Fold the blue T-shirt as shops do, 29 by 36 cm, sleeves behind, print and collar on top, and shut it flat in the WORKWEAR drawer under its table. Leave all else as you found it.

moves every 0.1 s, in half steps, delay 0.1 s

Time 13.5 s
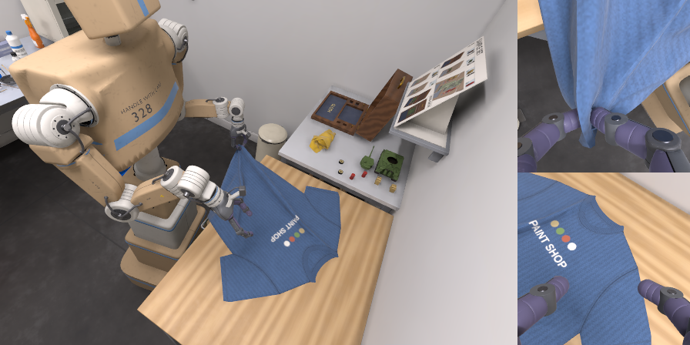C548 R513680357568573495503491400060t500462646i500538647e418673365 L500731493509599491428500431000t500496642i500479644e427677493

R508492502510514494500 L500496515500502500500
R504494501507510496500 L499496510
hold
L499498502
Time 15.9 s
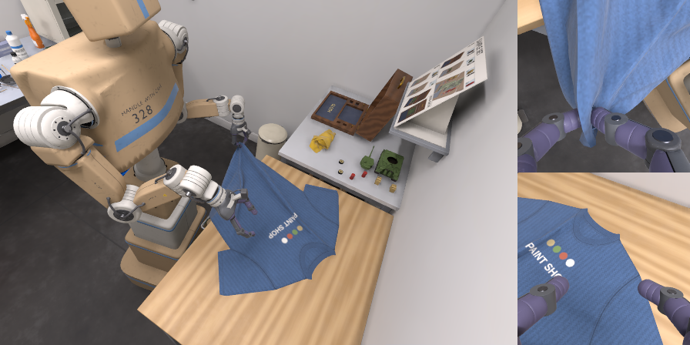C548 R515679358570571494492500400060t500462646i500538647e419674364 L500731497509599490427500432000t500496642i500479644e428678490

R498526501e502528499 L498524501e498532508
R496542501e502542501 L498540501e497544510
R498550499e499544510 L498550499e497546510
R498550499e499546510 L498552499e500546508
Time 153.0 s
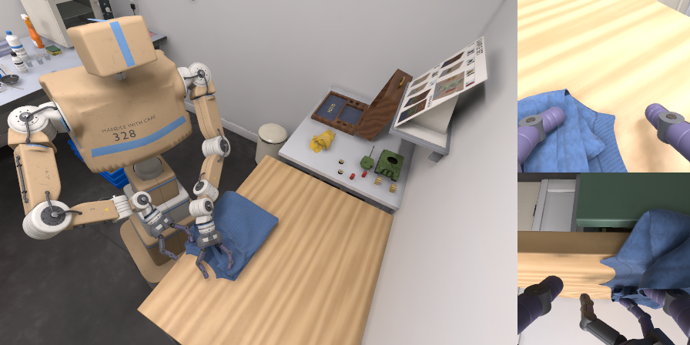C548 R453741361568559456554500584070t500456646i500543646e373670346 L489740341532560426408500460070t500544646i500457647e476691451

R496512491494500492500 L494512498496506499500
R499510496e506512508 L496512501
R499508502e491520504 L499510504
R499506502e487518503 L499506504
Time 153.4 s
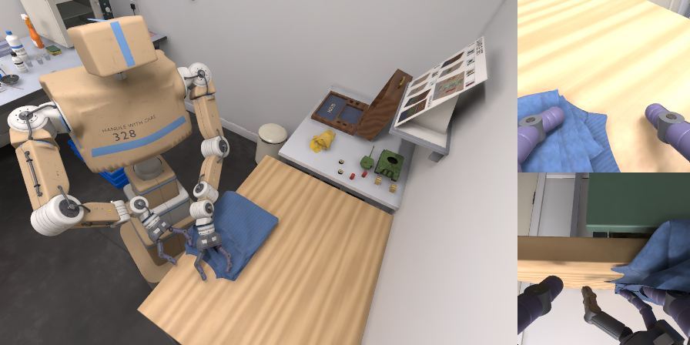C548 R453743358571553454554500584070t500456646i500543646e380668348 L487743340529558424407500464070t500544646i500457647e474692451

Re489514501 L499504504
hold
hold
R499498502
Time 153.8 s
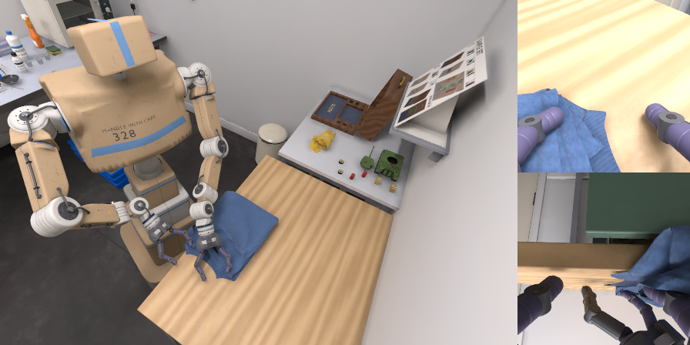C548 R453744358571553454554500584070t500456646i500543646e378670349 L487744340529557423407500464071t500544646i500457647e474692451

hold
R498496501
R497480503e487500494 L499490504
R495464503e478498488 L498478506
R491454504505502497500e469496483 L496460507i500501500e521496506
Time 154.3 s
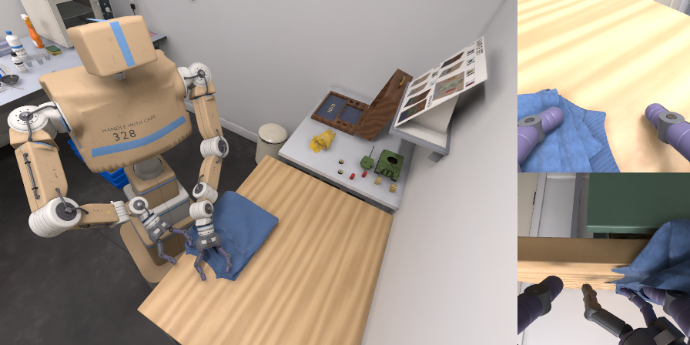C548 R453742358571553454554500584070t500456646i500543646e377670348 L487743340529557424407500464071t500544646i500457647e474692451

R489452503510504492500e464496482 L494450509500498500500e523494506
R490462499516506486500e458506486 L497454510502496501500
R488474497522508481500e453518491 L501466513502494501500
R487480494524510480500e444524493 L504470516501494502500
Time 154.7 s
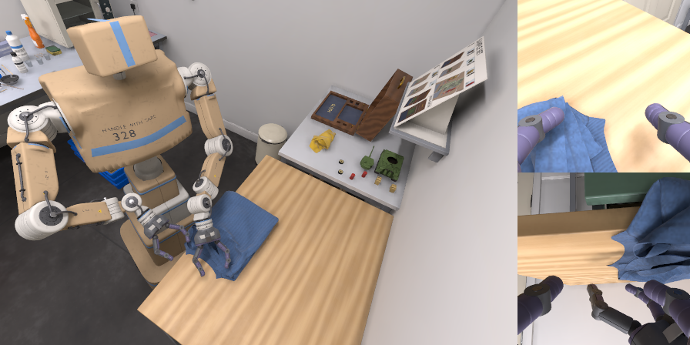C548 R451734358573553457557489582070t500456646i500543646e370670345 L486735342531558425407500462070t500544646i500457647e478691453

R485480494526510480500e441522494 L505470520501494502500
R483480493526510480500e448512494 L508468525504494501500
R481478493524510480500 L509466527504494501500
R482480491524510480500 L511464530502494501500
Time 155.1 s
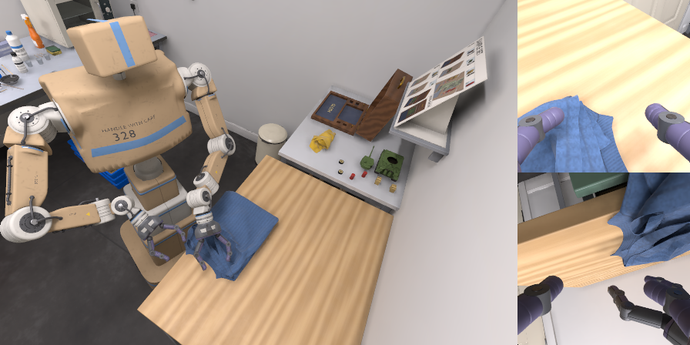C548 R448730356577551461560466573070t500456646i500543646e359673343 L488729346533560427409500458070t500544646i500457647e481692455

R482482491524510480500 L510466532502494501500
R481482493526510480500 L512464532501492502500
R479484492526510480500 L512462532501492502500
R481486493526510480500 L511462534504494501500
